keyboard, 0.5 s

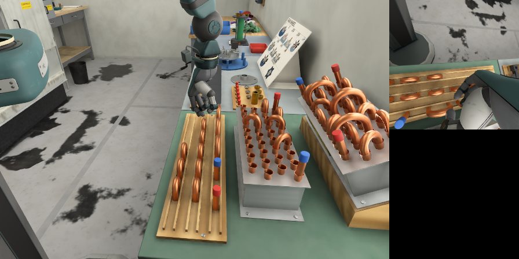R 35 343 616, 34 80 -49, -47 60 65, 14, tips 17 27 106, 17 67 107, 6 44 74. Base. Camera 468, 0 53 85, 100 1 0

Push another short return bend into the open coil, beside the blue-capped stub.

> a73 f72 s7 i1 q40 l1
